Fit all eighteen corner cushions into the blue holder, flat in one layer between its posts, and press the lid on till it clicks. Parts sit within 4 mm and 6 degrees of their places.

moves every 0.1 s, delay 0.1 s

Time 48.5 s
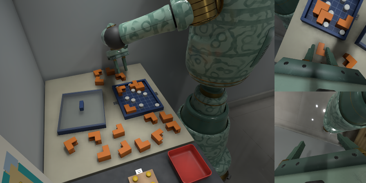C540 R618683533519596481436497423110e670596560 L477654480523592467415502447036e478581426

L504508494521500514500
L503505498512500508500
L501502500505500503500
hold
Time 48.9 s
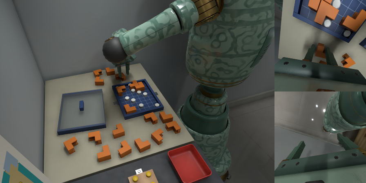C540 R618683533519596481436497423110e670596560 L479657476501600498415500448036e479583407

hold
hold
L496500501500504500500
L493500503500508500500
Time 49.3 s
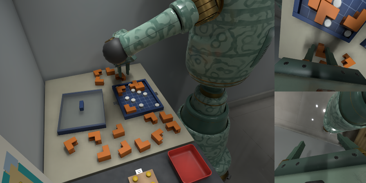C540 R618683533519596481436497423110e670596560 L479658477500600500415500448036e480583406

L494503503500507500500
L498506501
L500509499
L501510499
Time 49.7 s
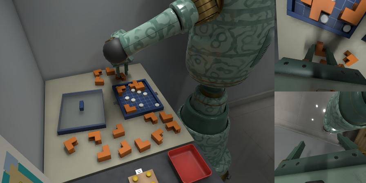C540 R618683533519596481436497423110e670596560 L476659477500600500411500455036e480583408

L501507500
L500503500
L500500500
L500500500500500500484
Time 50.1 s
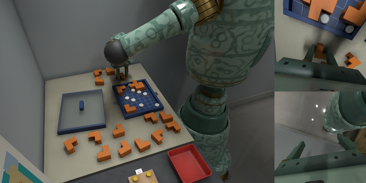C540 R618683533519596481436497423110e670596560 L476662477500600500411500455036e480585408

hold
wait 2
L500499500500500500497
hold
hold
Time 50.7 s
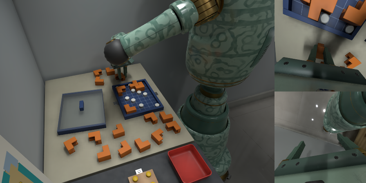C540 R618683533519596481436497423110e670596560 L476662477500600500411500455022e480585408

L501500499
L501497499
L500479500
L500463499
L502468492
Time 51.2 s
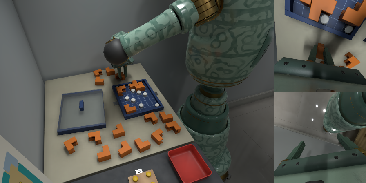C540 R618683533519596481436497423110e670596560 L477659477500600500411500455022e480583407

L506484483500501500500
L510493468500503500500
L514495454499504500500
L517497445499505500500
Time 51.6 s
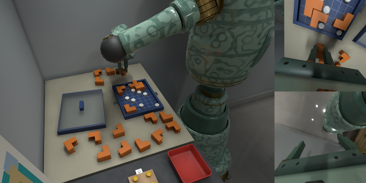C540 R618683533519596481436497423110e670596560 L479650470500600500410500456022e479578399

L519500444500505499500
L517503449500505499500
L513505458500504500500
L509505472
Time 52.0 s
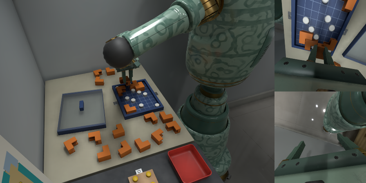C540 R618683533519596481436497423110e670596560 L486650448500600500407500463022e486570379

L505504484499501500500
L502502493
hold
hold
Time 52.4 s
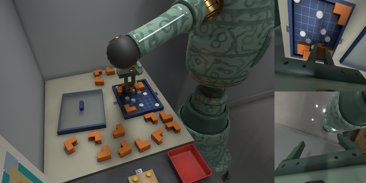C540 R618683533519596481436497423110e670596560 L488652440500600500406500465022e489567374

hold
hold
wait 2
L500500501496499498500
L500500501492499496500
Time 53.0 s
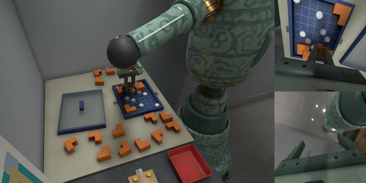C540 R618683533519596481436497423110e670596560 L488652440500600499406500465022e489567374

L500500502493499497500
L500499501
hold
hold
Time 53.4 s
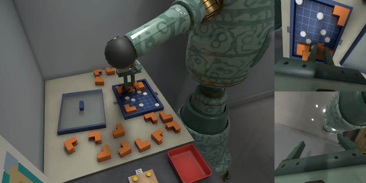C540 R618683533519596481436497423110e670596560 L488652440504600491407500463022e487570378

hold
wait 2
L500501500
L501504500
L501510500
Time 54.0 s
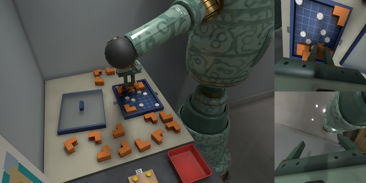C540 R618683533519596481436497423110e670596560 L488652440504600492407500463022e487570378

L501516500
L500518500
L500515500
L500509500
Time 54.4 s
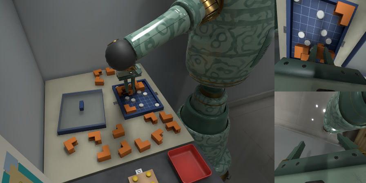C540 R618683533519596481436497423110e670596560 L489657441504600491407500463022e487573379

L500503500500500500509
hold
L500501500
hold
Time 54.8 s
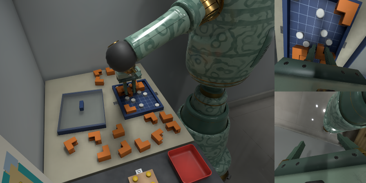C540 R618683533519596481436497423110e670596560 L488660440504600491407500463031e487574380

hold
hold
L500485500
L499472501500500500506
L494476505500499500500
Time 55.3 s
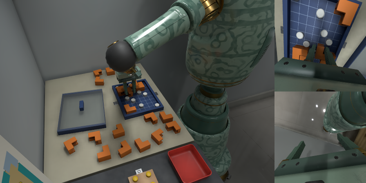C540 R618683533519596481436497423110e670596560 L488658440504600491407500463031e487573379

L487490511501499500500
L474497523501498500500
L463499532502497501500e487507527
L457500538502497501500
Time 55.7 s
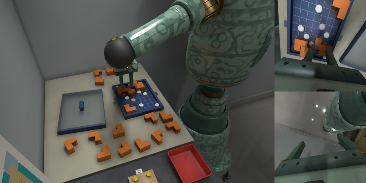C540 R618683533519596481436497423110e670596560 L483652445504600492408501462037e485572381

L455502539502497501500
L454503540502496502500
L453505541503496502500
L453506541503497502500
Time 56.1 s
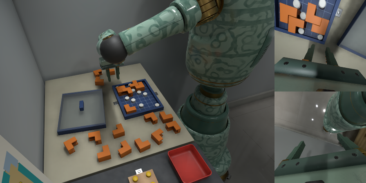C540 R618683533519596481436497423110e670596560 L464653461503600495410501457037e479576397

L455508539503497502500
L459508535503497502500
L466508529502497502500
L477506520
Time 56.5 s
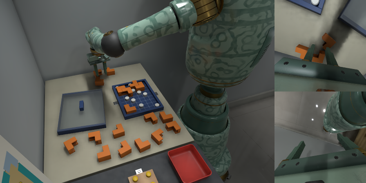C540 R618683533519596481436497423110e670596560 L447655476502600498411501454037e477581416

L487504511501499502500
L495502504
hold
L500500500
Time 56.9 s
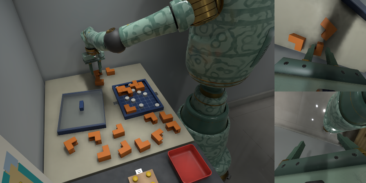C540 R618683533519596481436497423110e670596560 L439657483501600500413501452037e478582426

hold
hold
L501502500
L501505501500501500500
L501509501
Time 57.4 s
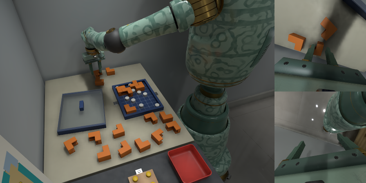C540 R618683533519596481436497423110e670596560 L439657483500600500413500452037e478582426

L500510500
L500507499
hold
hold
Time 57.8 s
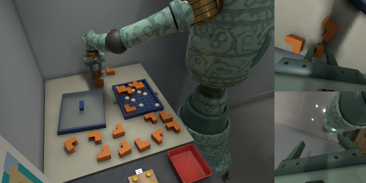C540 R618683533519596481436497423110e670596560 L439661484501600500412500452037e479584427

L500499500500500500483
hold
hold
hold
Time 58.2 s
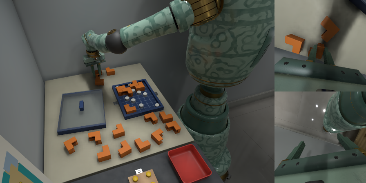C540 R618683533519596481436497423110e670596560 L439661483500600500412500452023e479584427

hold
L500500500500500500497
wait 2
L500479500
L501462499
L505466493
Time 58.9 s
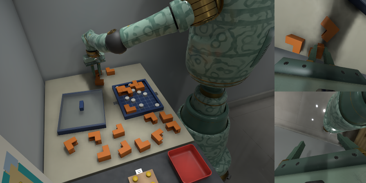C540 R618683533519596481436497423110e670596560 L439661483501600500412500452022e479583426

L512484484500501500500
L521493471500502500500e498492460
L530495460500503500500e501489449
L536496452500503499500
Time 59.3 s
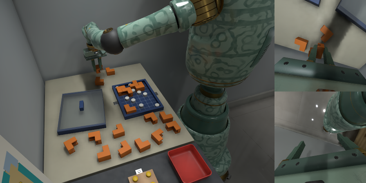C540 R618683533519596481436497423110e670596560 L444650478500600500411500454022e477578414

L538497449500504499500
L538499449499504499500
L538500449499504499500
L539502449500503499500
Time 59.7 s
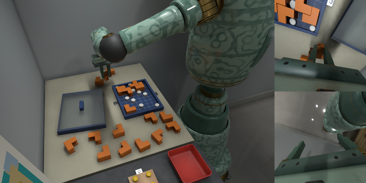C540 R618683533519596481436497423110e670596560 L458649458499600500409499458022e481573391

L539503449500503499500
L535504455499503499500
L528504463499503499500
L519504475500502499500
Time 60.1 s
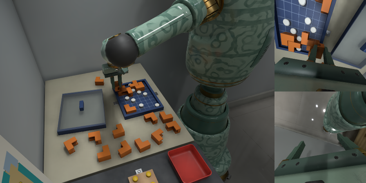C540 R618683533519596481436497423110e670596560 L472650439499600500408500462022e489565373

L511503485
L505502493
hold
hold
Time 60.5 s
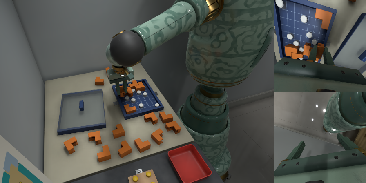C540 R618683533519596481436497423110e670596560 L479652430500600500407500464022e492561368

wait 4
L500501501
L501503501
L501509500
L500515500
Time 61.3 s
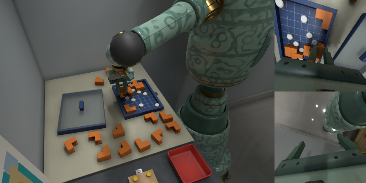C540 R618683533519596481436497423110e670596560 L479652430500600500407500464022e492562368

L500518500
L501516500
L500509499
L500503499500500500508
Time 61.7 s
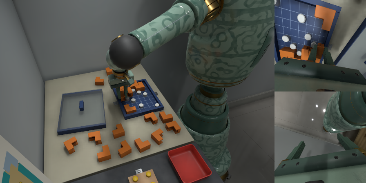C540 R618683533519596481436497423110e670596560 L480659430501600500407501464022e491565370

hold
hold
hold
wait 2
L500485500
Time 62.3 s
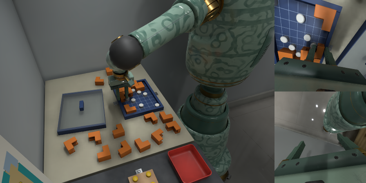C540 R618683533519596481436497423110e670596560 L480660430501600500407501464030e491566370

L500473502500500500532
L498477508
L494489517500501500500
L488497532
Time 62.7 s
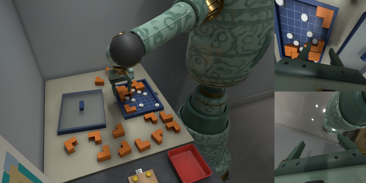C540 R618683533519596481436497423110e670596560 L479652432500600500407500464062e492563369

L484499545500501500500
L481500554500501500500e478524544
L480502556500502500500
L480503557
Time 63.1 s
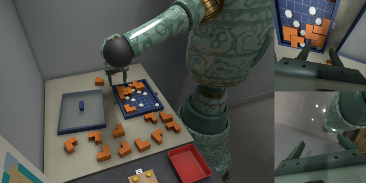C540 R618683533519596481436497423110e670596560 L472652452501600500406501466062e485571381

L480505557500502500500
L480506558
L481507557500502501500
L483508550
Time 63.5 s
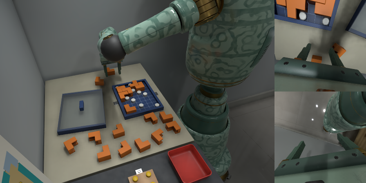C540 R618683533519596481436497423110e670596560 L463654476501600499405501468062e479579404

L485508541501501501500
L490506528
L494505515
L497503506
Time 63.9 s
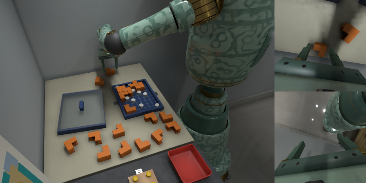C540 R618683533519596481436497423110e670596560 L458657491501600499405501470062e479583423

L499501501
hold
hold
hold
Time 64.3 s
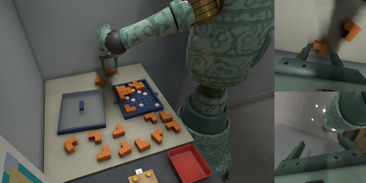C540 R618683533519596481436497423110e670596560 L457657492500600500405500470062e479584425

L501502500
L501505500
L501509500
L501511499
L500507499
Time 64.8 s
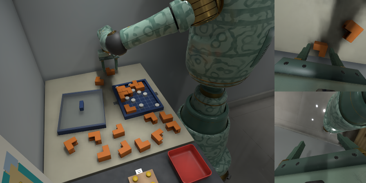C540 R618683533519596481436497423110e670596560 L458659492500600500405500470062e479585425

L500502500
hold
L500500500500500500481
hold
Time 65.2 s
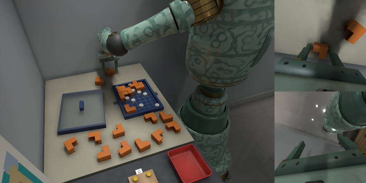C540 R618683533519596481436497423110e670596560 L458661492500600500405500470062e480586426

hold
hold
hold
hold
L500479500
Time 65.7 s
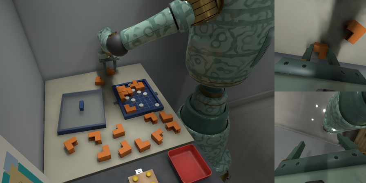C540 R618683533519596481436497423110e670596560 L458662492500600500405500470045e480586426

L501461499500499500500
L504466494500495500500
L509485487500489500500
L516495476500480500500
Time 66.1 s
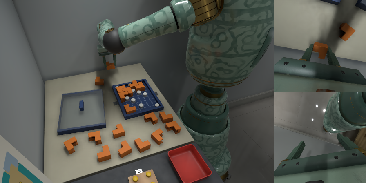C540 R618683533519596481436497423110e670596560 L459650490500600500406500465045e477581422

L523495467499471499500
L528495461499466499500
L530497459499465499500
L530499458500464499500
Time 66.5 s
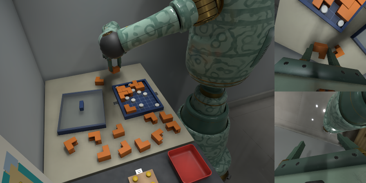C540 R618683533519596481436497423110e670596560 L468649477500600500429500430045e477578408

L529499458500463499500
L529500458499463499500
L530501458499464499500
L530502458499464499500
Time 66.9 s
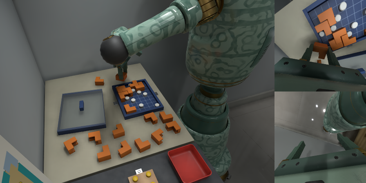C540 R618683533519596481436497423110e670596560 L480649460500600500474500403045e481574391

L529503459500464499500
L526504464500468499500
L522504470499474500500
L515503480499483500500
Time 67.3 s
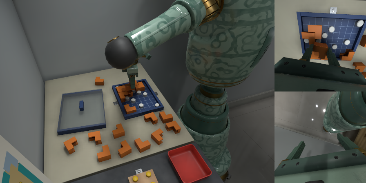C540 R618683533519596481436497423110e670596560 L492651444500600501522501402045e487569377

L508503489500490500500
L503502495500496499500
hold
hold
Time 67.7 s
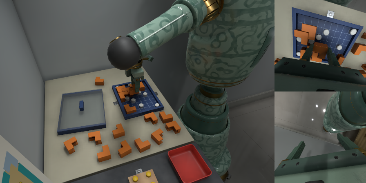C540 R618683533519596481436497423110e670596560 L495652439500600500534500406045e490567373

hold
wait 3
L501501501500499500500
L501503501
L500510500
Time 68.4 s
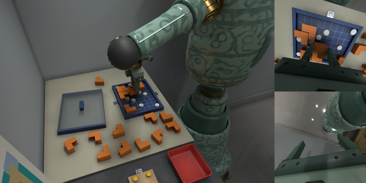C540 R618683533519596481436497423110e670596560 L495652440500600500535500406045e489567373

L500516500
L501517500
L500515500
L500509500
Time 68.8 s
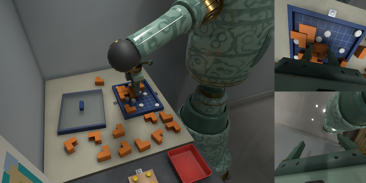C540 R618683533519596481436497423110e670596560 L495658440501600500535500406045e489570375

L500504500500500501509
hold
hold
hold
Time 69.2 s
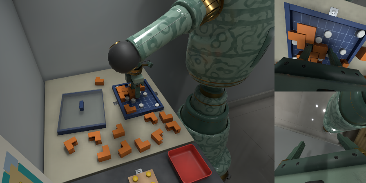C540 R618683533519596481436497423110e670596560 L495660440500600500535500406054e489572375

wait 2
L501485500
L499472501500500500507
L493476504500501500500
L486490508500503499500
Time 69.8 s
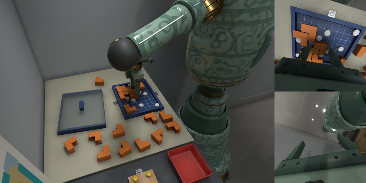C540 R618683533519596481436497423110e670596560 L495655440500600500535500406059e489569374

L472497516500505499500
L460499523500507500500e488505520
L454500527500508500500e486506525
L452501528500508500500
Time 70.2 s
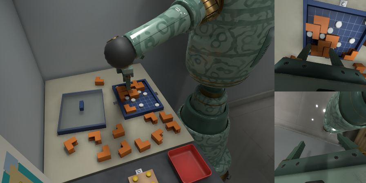C540 R618683533519596481436497423110e670596560 L482652447500600500527500404061e486570378

L451503528500509501500
L450504529501509501500
L450506528501508501500
L451507528500508501500
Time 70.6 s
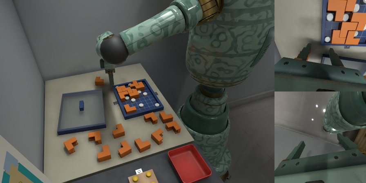C540 R618683533519596481436497423110e670596560 L461653459501600500515500401061e481574391

L457508525500508501500
L464508521500506501500
L476507513500504501500
L486505507
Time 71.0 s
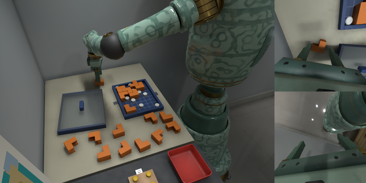C540 R618683533519596481436497423110e670596560 L446656468501600500506500400061e478579407

L494502502501501501500
hold
L500500500500500501500
L501500500
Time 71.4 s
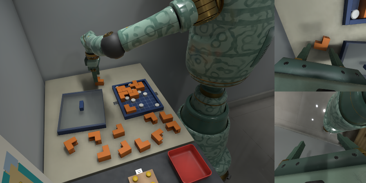C540 R618683533519596481436497423110e670596560 L442657470501600500503500400061e478580411

hold
hold
hold
L501503499500502500500
L501506499500503500500
